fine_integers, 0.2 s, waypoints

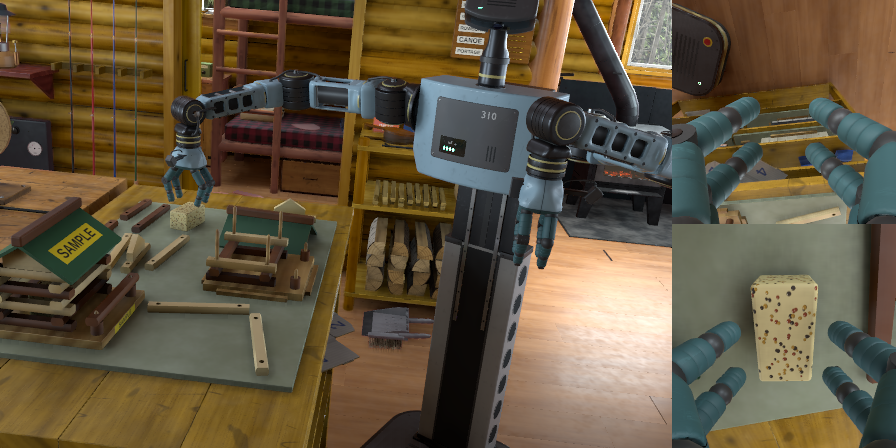R 394 -623 87, -1 0 -100, 26 -96 0, 58, tips 19 -37 131, 19 37 131, -19 37 131, -19 -37 131. L 505 287 236, 0 0 -100, 93 37 0, 32, tips 19 24 131, 19 -24 131, -19 -24 131, -19 24 131. Base. Camera 1554 584 629, -79 -51 -34, -57 82 8
39400,-62294,8741,-31113,-4156,100,5785,1899,-3667,13114,1857,3738,13113,-1857,3701,13110,-1857,-3691,13079,50508,28681,23619,17582,26007,-33,3216,1865,2434,13064,1857,-2402,13130,-1857,-2394,13122,-1857,2441,13127,0,0,0

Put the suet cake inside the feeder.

39522,-62285,5737,-31112,-4203,121,5772,1896,-3668,13105,1857,3684,13143,-1857,3715,13105,-1857,-3638,13089,50522,28672,23610,17588,26018,-55,3187,1865,2441,13061,1857,-2355,13048,-1857,-2416,13129,-1857,2364,13065,9,2,0
